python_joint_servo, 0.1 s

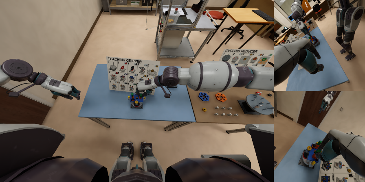R joints 78 56 -102 129 67 -32 -4, 403 -33 164, 0 13 -99, 17 98 13, 0, tips 23 45 153, 24 73 154, 9 56 79. L joints 39 97 -56 124 121 -53 -80, 349 398 226, 0 0 -100, 0 100 0, 13, tips 22 -35 153, 23 -81 155, 9 -54 92. Torso joints 565. Base. Head 0 60. Camera 98 0 748, 50 0 -87, 0 -100 0
right.servo_j([1.358, 0.975, -1.775, 2.258, 1.173, -0.553, -0.074])
right.gripper.move(0.000)
right.move_thumb(0.023, 0.045, 0.153)
right.move_index(0.024, 0.073, 0.154)
right.move_middle(0.009, 0.056, 0.079)
left.servo_j([0.673, 1.692, -0.978, 2.164, 2.114, -0.921, -1.399])
left.gripper.move(0.013)
left.move_thumb(0.022, -0.035, 0.153)
left.move_index(0.023, -0.081, 0.155)
left.move_middle(0.009, -0.054, 0.092)
torso.move(0.565)
base.move(0.000, 0.000, 0.000)
head.move(-0.001, 1.051)

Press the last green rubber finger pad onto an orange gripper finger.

right.servo_j([1.355, 0.974, -1.775, 2.257, 1.170, -0.552, -0.073])
right.move_thumb(0.027, 0.068, 0.145)
right.move_index(0.028, 0.053, 0.146)
right.move_middle(0.009, 0.055, 0.079)
left.move_index(0.024, -0.081, 0.154)
